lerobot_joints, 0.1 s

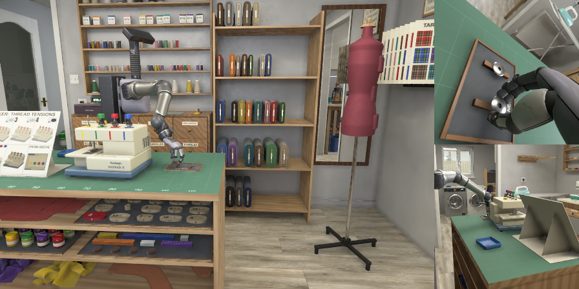R joints 98 27 -54 71 114 -46 -89, 434 -592 34, 0 0 -100, 87 -49 0, 22, tips 13 22 104, 20 57 105, 5 57 106, -9 35 51. Torso joints 792. Base. Camera 722 -1871 388, -7 98 -21, 100 8 0
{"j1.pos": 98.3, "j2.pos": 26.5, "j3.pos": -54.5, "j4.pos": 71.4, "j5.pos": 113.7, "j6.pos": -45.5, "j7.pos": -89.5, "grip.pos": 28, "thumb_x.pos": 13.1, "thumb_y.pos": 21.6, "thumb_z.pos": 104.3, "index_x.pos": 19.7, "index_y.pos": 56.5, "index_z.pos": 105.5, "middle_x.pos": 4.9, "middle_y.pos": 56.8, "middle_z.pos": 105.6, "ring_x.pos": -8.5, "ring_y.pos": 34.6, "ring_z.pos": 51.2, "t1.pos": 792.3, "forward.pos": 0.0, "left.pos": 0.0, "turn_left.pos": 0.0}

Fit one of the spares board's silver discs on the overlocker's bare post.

{"j1.pos": 101.5, "j2.pos": 24.9, "j3.pos": -57.8, "j4.pos": 74.4, "j5.pos": 111.9, "j6.pos": -46.9, "j7.pos": -87.2, "grip.pos": 10, "thumb_x.pos": 13.1, "thumb_y.pos": 24.2, "thumb_z.pos": 104.3, "index_x.pos": 19.3, "index_y.pos": 54.1, "index_z.pos": 105.0, "middle_x.pos": 4.9, "middle_y.pos": 55.8, "middle_z.pos": 105.6, "ring_x.pos": -8.5, "ring_y.pos": 34.5, "ring_z.pos": 52.3, "t1.pos": 791.1, "forward.pos": -0.1, "left.pos": 0.0, "turn_left.pos": 0.0}
